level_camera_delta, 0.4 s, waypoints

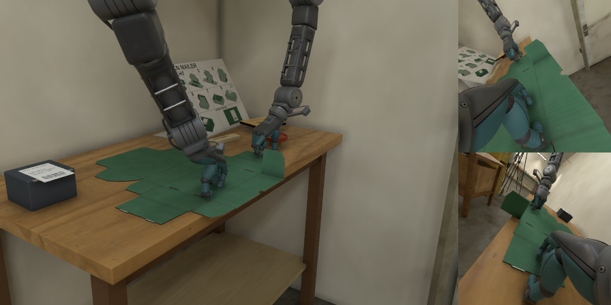R 122 419 1305, -9 99 -9, -70 -13 -70, 25, tips 16 19 107, 16 74 108, 6 44 74, -10 40 66. L -33 420 999, 0 100 1, -42 1 -91, 25, tips 18 -19 106, 16 -74 107, 6 -44 74, -10 -40 66. Base. Camera 419, 0 30 96, 100 -1 0

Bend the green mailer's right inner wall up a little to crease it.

R492500488499500501501t501500501i500500500m500500500r500500500 L499509500499499501509t503503501i497486505m500500500r500500500 B500500500
